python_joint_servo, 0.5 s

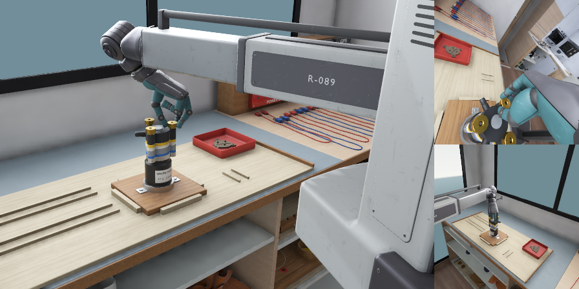R joints -35 89 221 -29 -114 129, 622 288 200, 1 -1 -100, -18 -98 1, 16, tips 15 32 122, 24 61 123, 6 64 123, -8 29 64, -17 31 56. Torso joints 710. Base. Camera -399 533 572, 87 -31 -38, -32 -95 3
arm.servo_j([-0.609, 1.557, 0.221, -0.499, -1.997, 2.259])
arm.gripper.move(0.016)
arm.move_thumb(0.015, 0.032, 0.122)
arm.move_index(0.024, 0.061, 0.123)
arm.move_middle(0.006, 0.064, 0.123)
arm.move_ring(-0.008, 0.029, 0.064)
arm.move_little(-0.017, 0.031, 0.056)
torso.move(0.710)
base.move(0.000, 0.000, 0.000)

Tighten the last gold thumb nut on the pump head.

arm.servo_j([-0.626, 1.558, 0.201, -0.564, -1.899, 2.067])
arm.gripper.move(0.018)
arm.move_thumb(0.015, 0.031, 0.122)
arm.move_index(0.024, 0.062, 0.123)
arm.move_middle(0.006, 0.065, 0.123)
arm.move_ring(-0.008, 0.029, 0.063)
arm.move_little(-0.017, 0.031, 0.057)
